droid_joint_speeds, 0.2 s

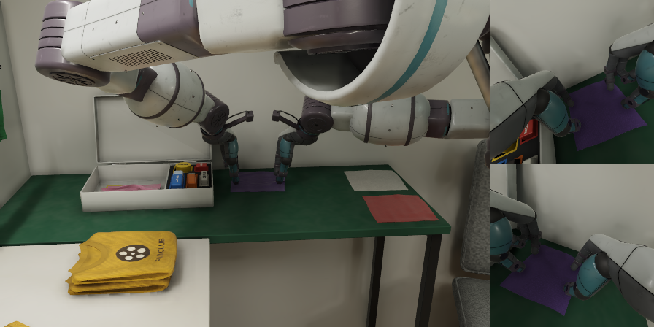R joints 59 40 -61 102 20 -70 87, 746 -138 25, 11 25 -96, 92 -40 0, 20, tips 21 30 153, 22 86 155, 9 54 92. L joints 97 27 -110 81 61 -29 55, 798 -24 26, -9 -19 -98, -92 40 0, 20, tips 22 -30 153, 23 -86 155, 9 -54 93. Torso joints 516. Base. Camera -345 500 519, 84 -41 -35, -44 -90 -1

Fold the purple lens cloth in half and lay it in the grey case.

[0.00, -0.01, 0.00, 0.01, 0.02, -0.07, 0.01, 0.72, -0.002, -0.028, 0.001, 0.000, 0.026, 0.000, 0.000, 0.000, 0.000, 0.01, 0.00, -0.01, 0.02, -0.01, -0.03, -0.01, 0.72, 0.002, 0.029, 0.001, 0.000, -0.026, 0.000, 0.000, 0.000, 0.000, 0.000, 0.000, 0.000, 0.00]
